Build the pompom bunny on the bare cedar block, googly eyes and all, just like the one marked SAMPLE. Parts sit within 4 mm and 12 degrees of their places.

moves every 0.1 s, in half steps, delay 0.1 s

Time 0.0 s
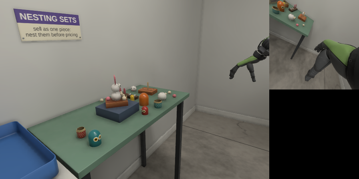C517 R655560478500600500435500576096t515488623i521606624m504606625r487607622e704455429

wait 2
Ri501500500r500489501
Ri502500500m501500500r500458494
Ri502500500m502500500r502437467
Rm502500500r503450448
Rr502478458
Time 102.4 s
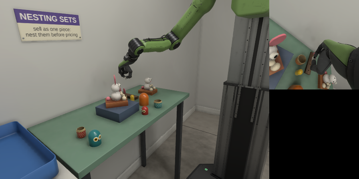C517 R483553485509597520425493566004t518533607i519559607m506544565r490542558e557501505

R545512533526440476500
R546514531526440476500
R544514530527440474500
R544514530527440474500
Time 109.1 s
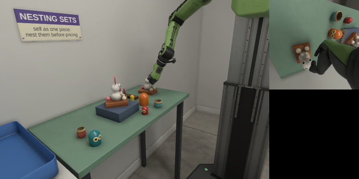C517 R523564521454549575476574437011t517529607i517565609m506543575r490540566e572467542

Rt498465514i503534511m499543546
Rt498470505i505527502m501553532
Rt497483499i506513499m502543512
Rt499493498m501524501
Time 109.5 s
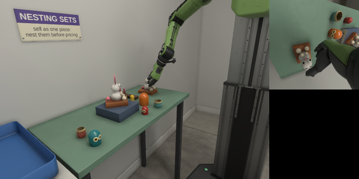C517 R523564521454549575476574437082t517495625i520602625m505582624r490540566e572467542

hold
hold
B500500502
B500500511
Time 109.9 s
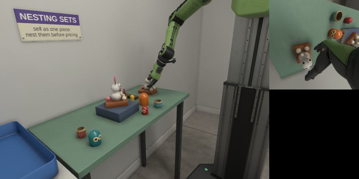C517 R523564521454549575476574437096t515488623i524606624m506606625r490540566e572467542

B500500527
B500500539
B500500539
B500500527
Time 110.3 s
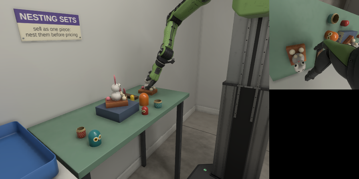C517 R518564513449549571480574436096t515488623i524606624m506606625r490540566e565467537

hold
hold
hold
hold
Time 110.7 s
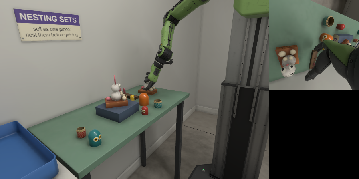C517 R515564506446548569484574435096t515488623i524606624m506606625r490540566e561467533

hold
hold
hold
hold
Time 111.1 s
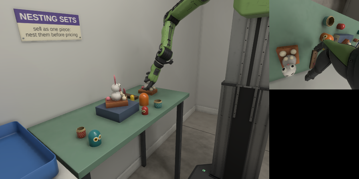C517 R515564507446549569484574435096t515488623i524606624m506606625r490540566e561467533

hold
hold
hold
hold
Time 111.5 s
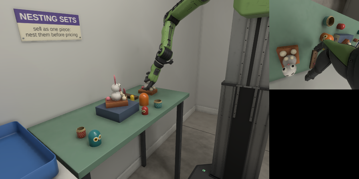C517 R515564507446549569484574435096t515488623i524606624m506606625r490540566e561467533

hold
hold
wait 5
R489500503496504503500t500511502i500496501m500495500
R477502506491510504500t500518502i500489501m500488500
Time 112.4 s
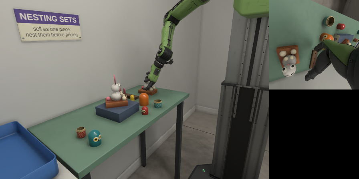C517 R515564507446549569483574435096t515488623i524605624m506606625r490540566e561467533

R459506510481516506500i500487501m500488500
R438508515473522508500t499512500i500489500m500488500
R417510520461530509500t499511500i500489500m500488500
R405510522451534508500t500514500i500489500m500488500
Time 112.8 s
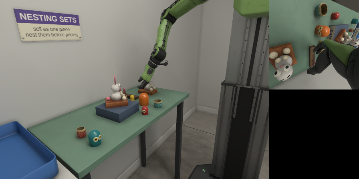C517 R504566510453557567469561427068t515507625i524590626m506591625r490540566e556464532

R403506521445534505500t500513500i500489500m500488500
R410502520444532502500t500510500i500489500m500488500
R426502520449528502500t500509500i500488500m500488500
R445502518455524503500t500508500i500487500m500488500
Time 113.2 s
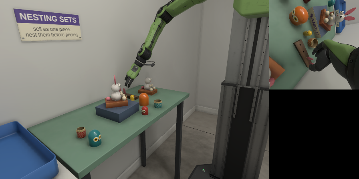C517 R485568514466580550448528419038t515522625i524576626m506575625r490540566e549461528

R461508513466518505500t500502499i500497499m500498499
R473514508476512507500t501508498i499495499m500496499r500500498
R486518504485506508500t500501500i500498500m500499500r500500501
R496518500t500505499i500495500m500496500r500500499
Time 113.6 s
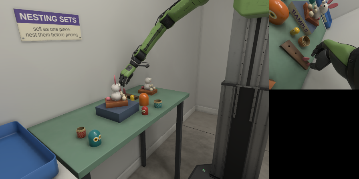C517 R477570516468589534438507422022t515530624i524567625m506567625r490540565e552469527

R501512498498500504500t501508498i499494499m500495499r500500497
Rt500499500i500499500m501500500r500500501
Rt500503500i500498500m500499500r500500501
Rt499495502i501502501m500501501r500500502
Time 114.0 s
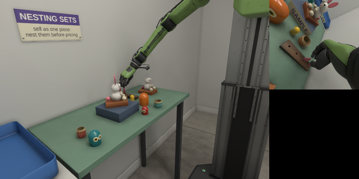C517 R477572516467589532437505422015t515533623i523562625m506564624r490540565e555474527

hold
Ri500502500
R498502499
R496510498500500504500
R499518497499500506500
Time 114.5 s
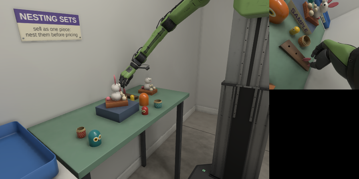C517 R476573516466588532437504422019t515530625i524564625m506565625r490540566e555474526

R501528498499500506500
R500530500499502506500
R502528501500502504500
R502522501501502503500
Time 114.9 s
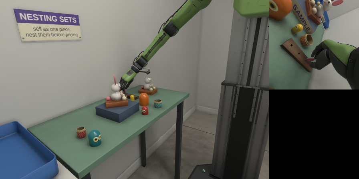C517 R476579516462587532437501423020t515530625i524564625m506565625r490540566e558482523

R502514501501502503500
R501508498
hold
R500500500
